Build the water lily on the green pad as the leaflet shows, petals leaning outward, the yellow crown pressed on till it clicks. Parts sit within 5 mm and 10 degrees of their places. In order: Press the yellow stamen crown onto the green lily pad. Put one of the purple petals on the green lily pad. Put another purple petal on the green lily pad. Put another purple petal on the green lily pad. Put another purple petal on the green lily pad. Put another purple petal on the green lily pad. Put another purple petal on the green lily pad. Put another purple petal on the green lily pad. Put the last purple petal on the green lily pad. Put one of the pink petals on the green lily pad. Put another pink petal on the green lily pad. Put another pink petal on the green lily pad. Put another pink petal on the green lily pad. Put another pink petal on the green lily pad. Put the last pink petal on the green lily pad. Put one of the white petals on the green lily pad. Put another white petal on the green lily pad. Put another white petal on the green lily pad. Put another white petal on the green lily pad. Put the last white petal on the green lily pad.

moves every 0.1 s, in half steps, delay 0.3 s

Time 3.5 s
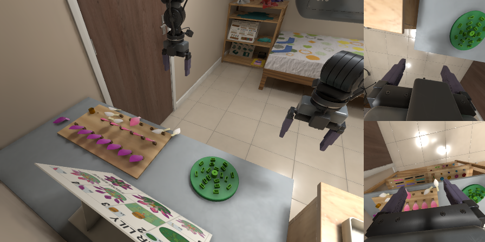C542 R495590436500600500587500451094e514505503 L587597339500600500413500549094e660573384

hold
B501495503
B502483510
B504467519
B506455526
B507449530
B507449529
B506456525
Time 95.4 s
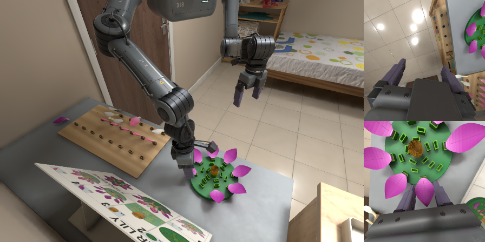C542 R507640342515599500494501400054e451537389 L566607402500600500414500449094e563583487

R492478502
R481456506
R455448518
R429452532
R408466545
R397480554
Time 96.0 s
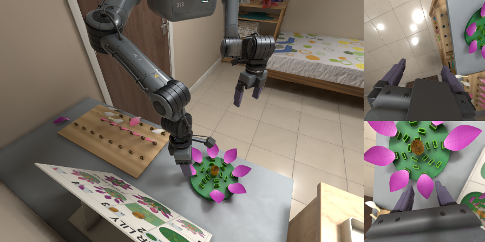C542 R505633343516599500494501400056e447535389 L566607402500600500414500449094e563583487

R392490559
R392492557
R392494557
R392494557
R392494557
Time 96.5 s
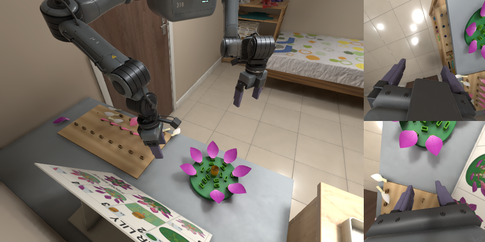C542 R478626356515599499494500400056e417528396 L566607402500600500414500449094e563583487

R390494557
R392494557
R390492557
R392492557
R392494557e452460578
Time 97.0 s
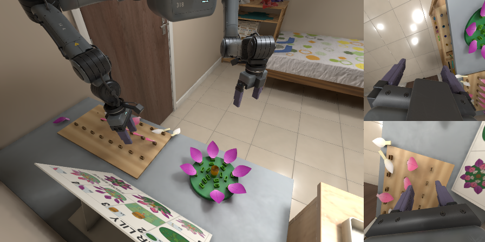C542 R447624371515599500494500400056e392520414 L566607402500600500414500449094e563583487

R393494554e460464579
R397492554
R406494549
R421496542
R443496529
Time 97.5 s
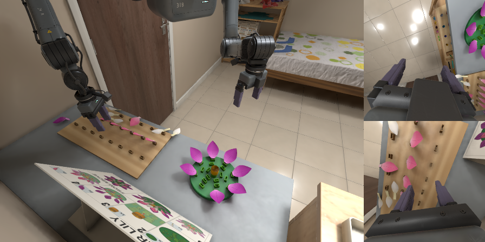C542 R417622386516599500494501400056e378509435 L566607402500600500414500449094e563583487

R461500519
R481500508
R495500503
hold
hold
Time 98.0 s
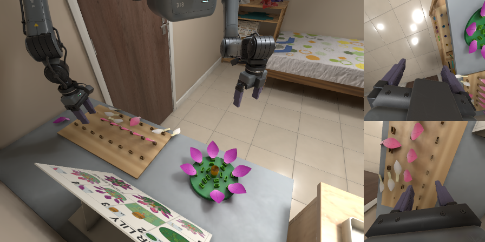C542 R400621395515599500494501400056e374501447 L566607402500600500414500449094e563583487

B500501499
B499508489
B499519473
B498528460
B498529458
B498522469
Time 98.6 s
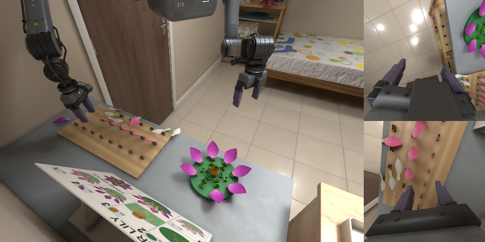C542 R399621398515599499492501400056e374501450 L565607401500600500413500451094e564583487

B499511485
B499510486
B497518473
B494527460
B494529459
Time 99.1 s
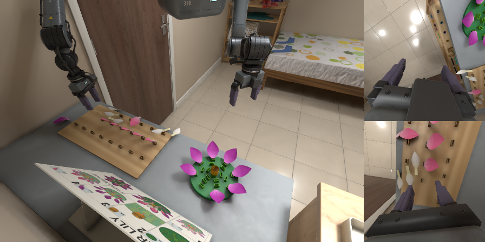C542 R398621418515599498481501402056e378501472 L562607402500600500408500461094e571583486

B496521470
hold
hold
hold
hold
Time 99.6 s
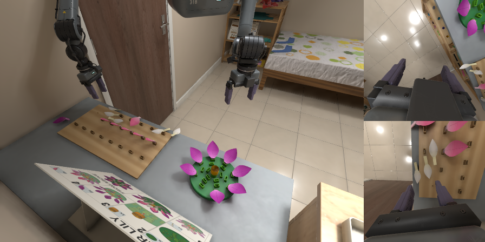C542 R397622440515599496469501405056e384501496 L559607404500600500404500473094e577583486

hold
hold
hold
hold
R500486500
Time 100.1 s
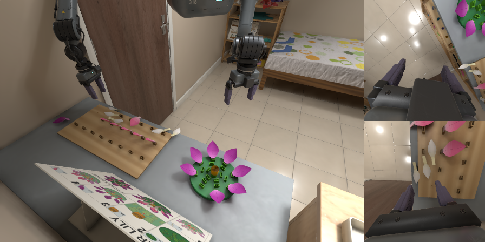C542 R396621439515599496469501405056e384501496 L558607403500600500404500473094e577583486

R500474500
R498472500
R500476500
hold
R500496500
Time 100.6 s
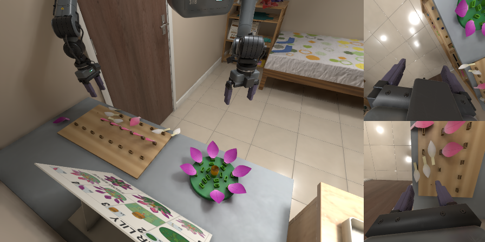C542 R396618439515599496469501405056e384500497 L558607403500600500404500473094e577583486

hold
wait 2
R500500500500502500500
R498500500500504500500
R496500499502508500500
R496500499502514500500
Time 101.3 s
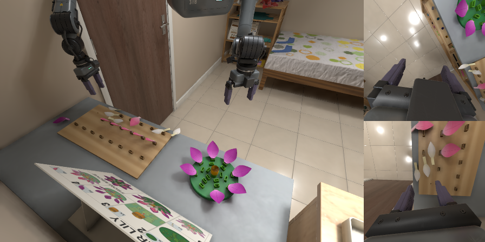C542 R396615439515599496469501405056e384498499 L558607403500600500404500473094e577583486

R495500497502520502500
R491500498504526501500
R489498496504530501500
R489498496504534501500
R487500497506538501500
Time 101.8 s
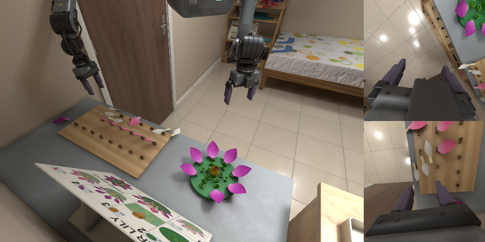C542 R395615438514599496457502410056e384499499 L558607403500600500404500473094e577583486

R487500495506542499500
R486498493506546499500
R485498495506550501500
R483498496507554503500
R481498496506558501500
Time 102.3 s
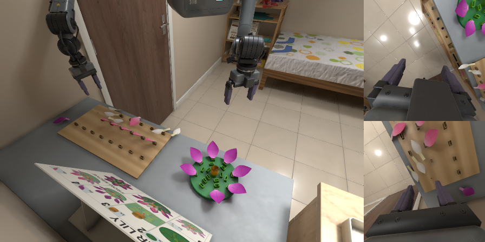C542 R392615437513599496428507431056e384499498 L558607403500600500404500473094e577583486

R480496494506562501500
R480496494508564500500
R480496492508566500500e500498490
R478496493507568503500e500496492
R478496495507570503500e500502492
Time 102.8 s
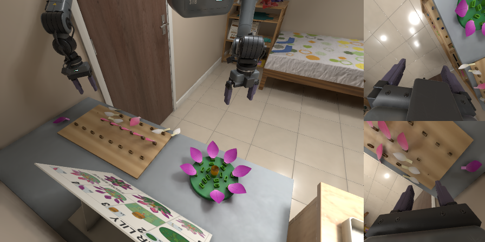C542 R387614436510599497402509480056e384500498 L558607403500600500404500473094e577583486

R478496495506572501500e500500498
R480496494506574501500
R480496494506576501500
R478496495504576501500
R478496495504574501500
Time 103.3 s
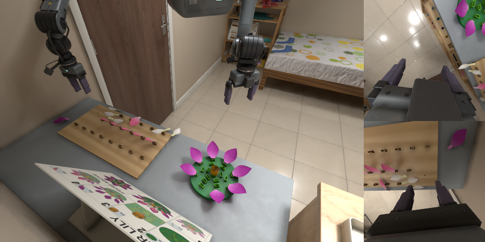C542 R381613434507600497411508545056e384501496 L558607403500600500404500473094e577583486

R478494495504574501500
R481494496504574501500e501496494
R481494496504574501500
R481496496504572501500
R481496496504570501500
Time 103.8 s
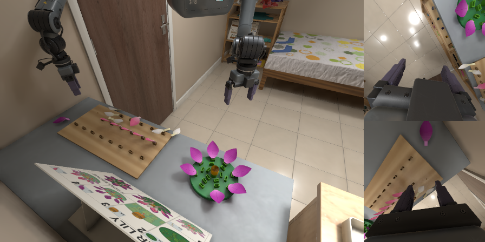C542 R375612432505600498464504593056e384502495 L558607403500600500404500473094e577583486

R483494496502568502500
R483494496502566502500
R483496498502564502500e501498494
R487496497502560502500e500496492
R487496499502556502500
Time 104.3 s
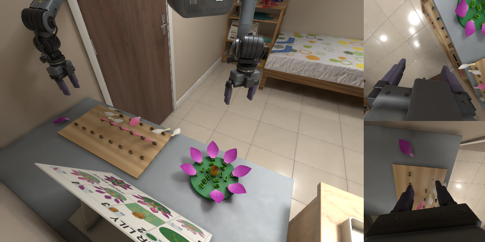C542 R370610431503600498530501595056e384503494 L558607403500600500404500473094e577583486

R487496497500552502500
R487496499500548502500
R489496498502544500500
R491496498502540500500
R491496498500536502500
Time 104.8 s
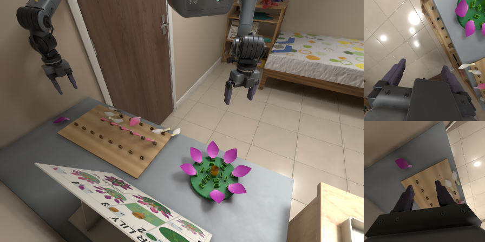C542 R366609430501600499575500566056e384503493 L558607403500600500404500473094e577583486

R492498500500532502500
R494498501500526500500
R496498499500520500500
R496498499500516500500
R498498498500510500500
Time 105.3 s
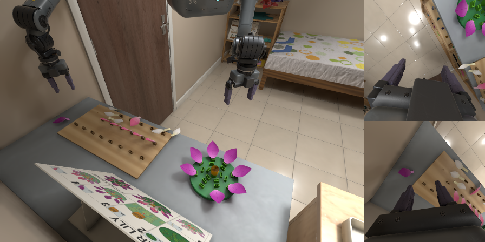C542 R364608430500600500593500536056e384504492 L558607403500600500404500473094e577583486

R500500500500504500500
R500500500
hold
hold
R491510498500514502503
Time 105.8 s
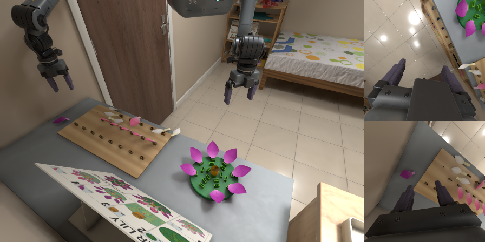C542 R363608430500600500597500526056e384504492 L558607403500600500404500473094e577583486

R483522496499532504500
R476534493495550507500
R470542492494562510500
R465550491492572512500
R462554488490578512500
R461554488488580511500
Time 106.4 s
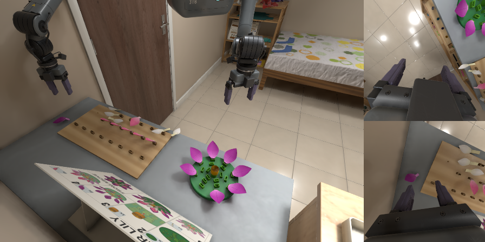C542 R359613429496600499600504497059e384506490 L558607403500600500404500473094e577583486

R459552489486580509500
R459552491484576510500
R463550492482572510500
R468546493483564508500
R472540492485552505500
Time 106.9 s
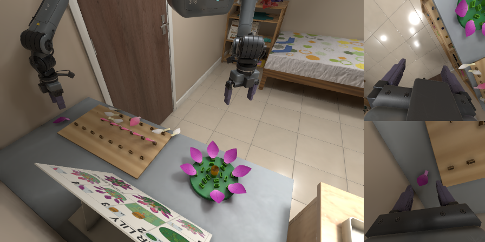C542 R348628426484599496571508430059e385511481 L558607403500600500404500473094e577583486

R478534495489538505500
R485528497493524504500
R491518498
R496510499
R498506500500502500500
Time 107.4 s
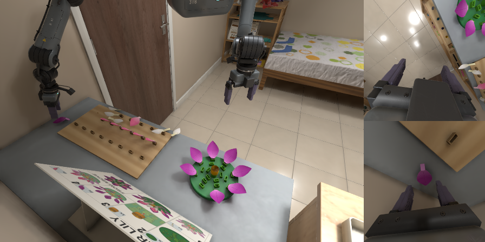C542 R340640424476597493529500404059e388517472 L558607403500600500404500473094e577583486

hold
R500502500
hold
hold
hold
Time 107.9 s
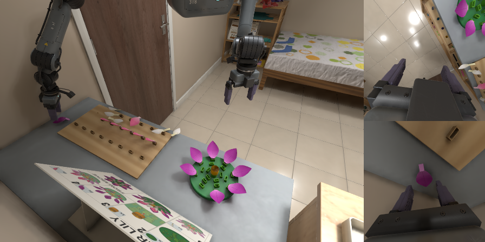C542 R339642423475597493525500403059e389519469 L558607403500600500404500473094e577583486

R498512498500498500500
R495526497
R495528495
R495522497
R493518497
R496518499
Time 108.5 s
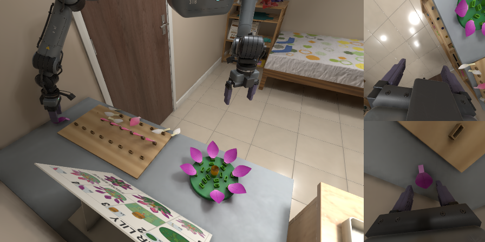C542 R339646423475597493526500404059e390521466 L558607403500600500404500473094e577583486

R498512500
hold
hold
R500498498500500502497
R500500500500500502496
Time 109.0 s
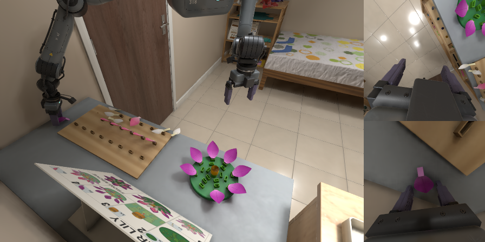C542 R338650423475597493526500404059e392526463 L558607403500600500404500473094e577583486

hold
hold
R500500500500500500497
hold
R500500500500500500497
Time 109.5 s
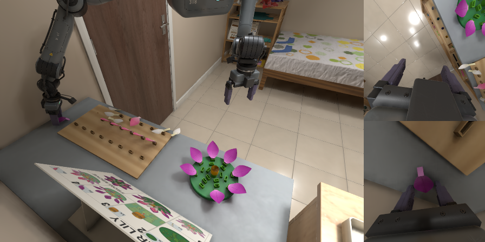C542 R338650423475596493526500404055e392526463 L558607403500600500404500473094e577583486

hold
R500500500500500500497
hold
R500500500500500500497
hold
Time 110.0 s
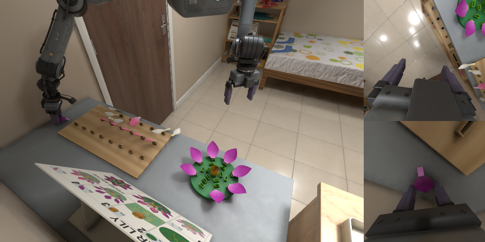C542 R338650423475596493526500404046e392526463 L558607403500600500404500473094e577583486

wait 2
R503480497498498500500
R510462492495492503500
R525456482488482509500
R545458472481470515500
R563466459474462522500
R571472451469456527500
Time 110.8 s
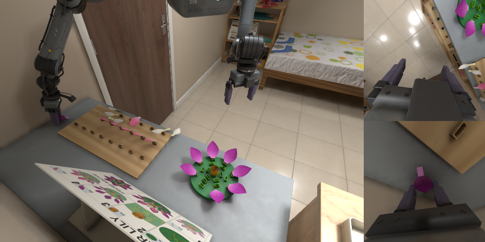C542 R339646422474596491529498404045e390522466 L558607403500600500404500473094e577583486

R575476451470456529500
R574478453470456533500
R572478455471460537500
R571480458473466537500
R562484464477472534500
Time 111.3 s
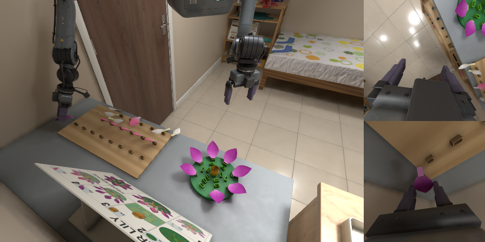C542 R355636411464583457562488423045e386512478 L558607403500600500404500473094e577583486

R549490471482476529500
R534498478486482521500
R522506487491488514500
R513508493495494507500
R505510497
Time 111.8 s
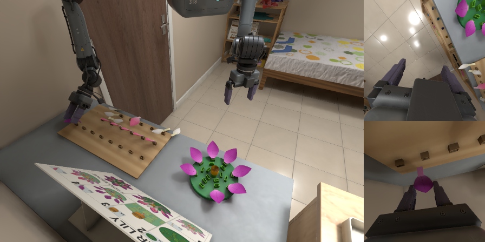C542 R373631401458557429585497447045e387518473 L558607403500600500404500473094e577583486

R500506498498500500500
R498504500
hold
hold
hold
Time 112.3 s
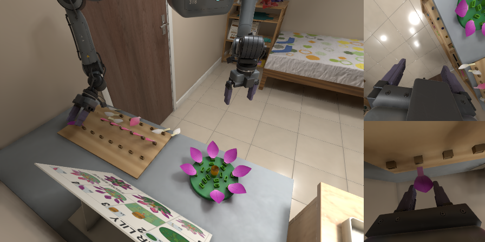C542 R376633399459551425588500452045e389523469 L558607403500600500404500473094e577583486

R500506498
R500512498500500502500
R500516500
R500518500
R500518500
R500516502
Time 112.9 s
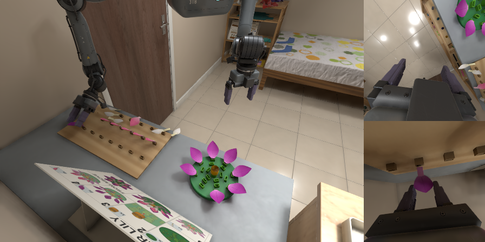C542 R376634399458551425588501452045e390525468 L558607403500600500404500473094e577583486

R500510502
hold
hold
hold
R500500500502500500515
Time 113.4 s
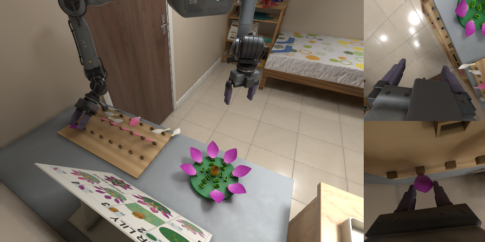C542 R376638399458550424588501452045e391528466 L558607403500600500404500473094e577583486

hold
hold
hold
hold
hold
hold
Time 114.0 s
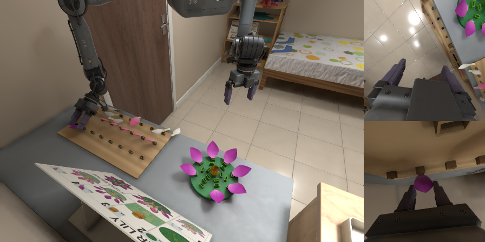C542 R376639398458551425588501452045e391528466 L558607403500600500404500473094e577583486

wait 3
R500504500509502494500
R500506500522502487500
R500508500534500480500
R501512504544500476500
R503512505549500471500
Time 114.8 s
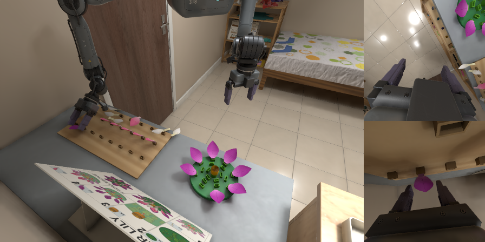C542 R376639399459554427587501452060e391526466 L558607403500600500404500473094e577583486

R504510507554500467500
R502506508557502469500
R501502506553502472497
R503502503547502473500
R502500502540502477496
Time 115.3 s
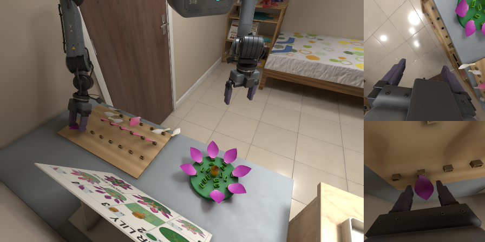C542 R376642400476586456588500452060e388517471 L558607403500600500404500473094e577583486

R504500501529500483500
R502500500520500489500
R500502500513500493497
hold
R500500500504500499500
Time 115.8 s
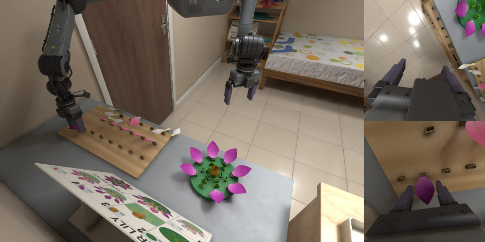C542 R377642401496600494587500451056e393522460 L558607403500600500404500473094e577583486

R500500500
hold
hold
hold
hold
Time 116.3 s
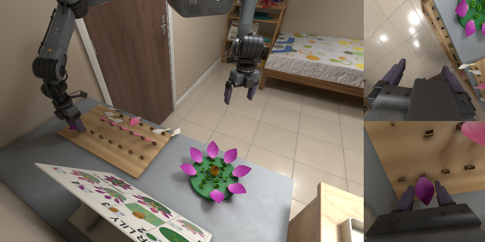C542 R377642401500600500587500451053e396525456 L558607403500600500404500473094e577583486

R500500498500500500497
R500500498500500500496
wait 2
R500500500500500500497
hold
R500500500500500500497
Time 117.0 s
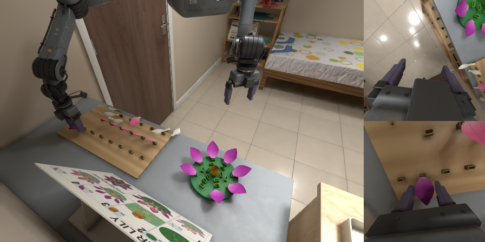C542 R377642400500600500587500451049e396525455 L558607403500600500404500473094e577583486

hold
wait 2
R500480500
R500456500
R500430498
R500416500
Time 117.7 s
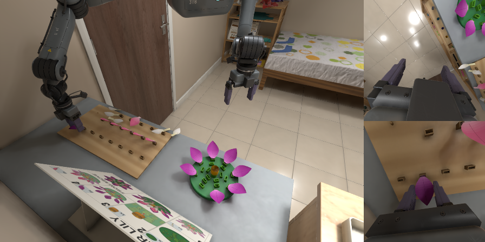C542 R377642401500600501587500451045e396525455 L558607403500600500404500473094e577583486

R500416500
R500426500
R500442500
R500460500
R502480500
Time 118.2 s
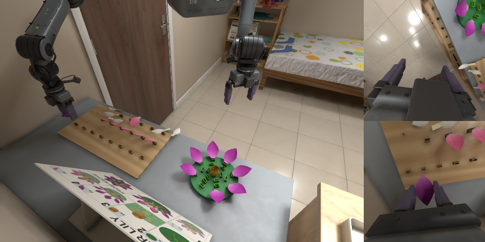C542 R377621400500600500587500451045e391517463 L558607403500600500404500473094e577583486

hold
R500500500
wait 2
B505504500
B514513500
B523522499
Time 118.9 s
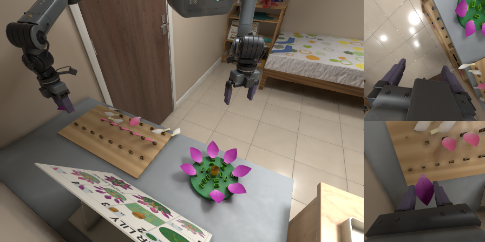C542 R377614400500600500587500451045e389515466 L558607403500600500404500473094e577583486

B531530499
B538536499
B542540499
B544542499
B545543499
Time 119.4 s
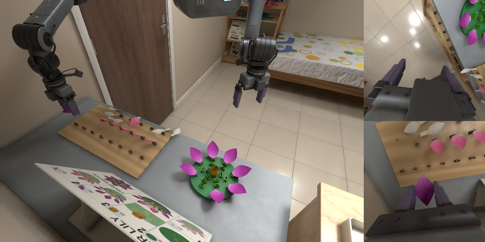C542 R387614394500600500587500451045e400515460 L568607397500600500404500473094e588583480

B543541498
B539537498
B533531499
B526524500
B517516500
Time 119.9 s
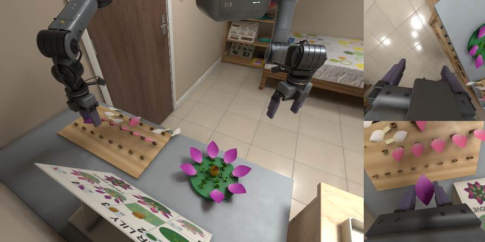C542 R416614378500600500587500450045e428515444 L597607379500600500404500473094e616583462

B507508500
hold
hold
hold
hold
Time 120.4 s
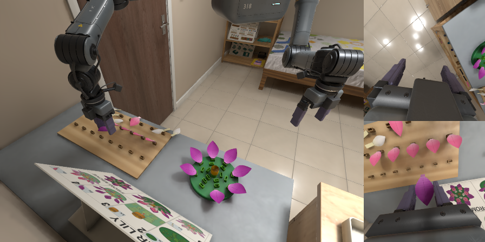C542 R430614369500600500587500450045e443515435 L611607370500600500404500474094e630583454

hold
hold
hold
hold
R520502489500502500500
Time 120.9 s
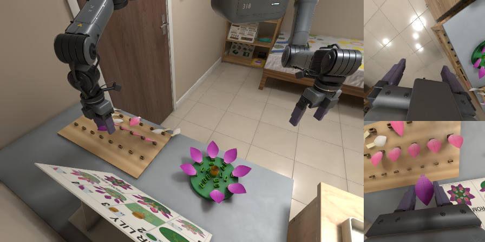C542 R430614370500600500587500450045e443515435 L611607371500600500404500474094e630583454

R544506476500504500500
R571510462498508502500
R590512451498510502500
R602514444498510500500
R608514441498510500500
R610514441498512502500
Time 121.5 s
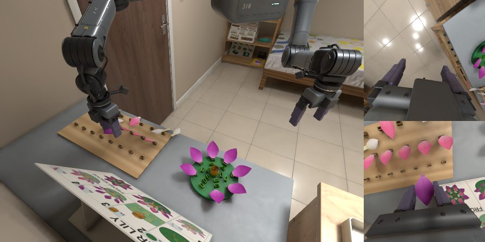C542 R439615365499600500585501447045e444516432 L611607371500600500404500474094e630583454

R610514441498512502500
R609512439498512500500
R607514439498512500500e561516431
R608514441498510500500
R608514441498510500500
